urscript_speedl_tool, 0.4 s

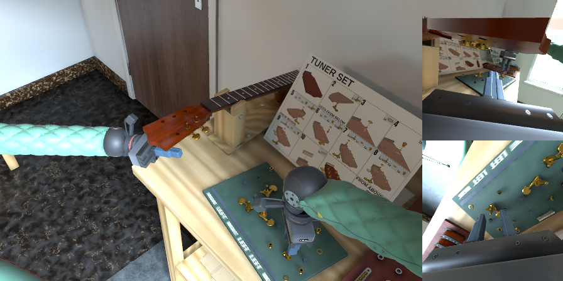R 179 828 482, -1 100 1, -6 -1 100, 31. L -99 784 728, 90 -19 -40, -40 0 -91, 0. Base. Camera 1719, -1 71 70, 100 1 0

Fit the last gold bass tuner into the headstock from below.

speedl(in_tool([-0.001, -0.002, 0.004, 0.01, 0.00, -0.02]), a=5) # right
rq_move(183) # right
speedl(in_tool([0.000, -0.001, -0.002, 0.00, 0.00, 0.00]), a=5) # left
rq_move(255) # left
set_base([0.000, 0.000, -0.002])
